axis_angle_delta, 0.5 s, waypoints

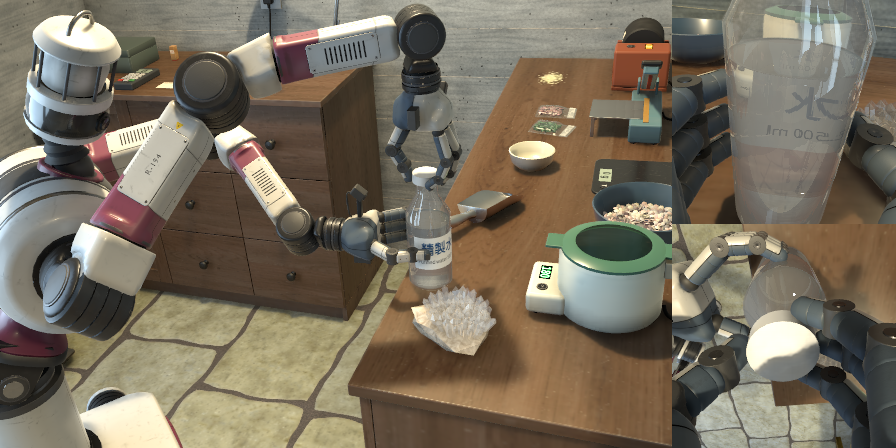R 730 -279 207, 0 0 -100, 62 -78 0, 37, tips 0 -29 144, 23 14 146, 0 26 146, -23 13 146. L 726 -275 80, 70 -71 -1, -71 -70 0, 65, tips 0 45 145, 23 -38 146, 0 -38 146, -23 -38 146. Camera 133 -1169 719, 38 79 -48, 87 -48 -10

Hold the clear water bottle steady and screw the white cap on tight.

right position: 0.0 0.0 -0.9; rotation: 0.00 -0.01 1.00 9.3; gripper: 2.2; thumb: 0.0 2.2 -0.8; index: 0.0 -1.2 -0.5; middle: 0.0 -1.4 -0.4; ring: 0.0 -1.0 -0.4
left position: 0.0 0.0 0.0; gripper: 5.1; thumb: 0.0 -2.6 -0.4; index: 0.0 1.3 -0.2; middle: 0.0 1.3 -0.2; ring: 0.0 1.4 -0.2
